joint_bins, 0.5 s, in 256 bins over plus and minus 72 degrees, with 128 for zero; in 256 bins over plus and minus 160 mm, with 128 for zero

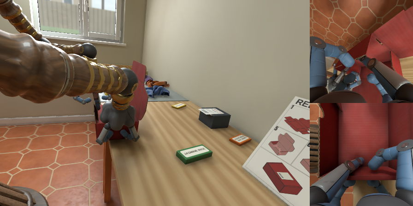R joints 56 61 -110 101 78 -55 90, 594 -105 20, 0 49 -87, 71 -62 -34, 16, tips 0 -1 179, 34 0 132, 0 34 132, -34 0 132. L joints 70 49 -109 120 55 -68 -40, 534 80 69, 14 -48 -87, 8 88 -47, 16, tips 0 1 179, 34 0 132, 0 -34 132, -34 0 132. Torso joints 406. Base. Camera 495 -756 380, 35 88 -31, 94 -34 10

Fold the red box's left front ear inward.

128 128 128 128 128 128 128 33 128 128 127 128 128 128 128 128 128 128 128 128 125 132 137 130 136 123 129 19 128 127 128 128 128 128 128 128 128 128 128 128 128 128 128 128
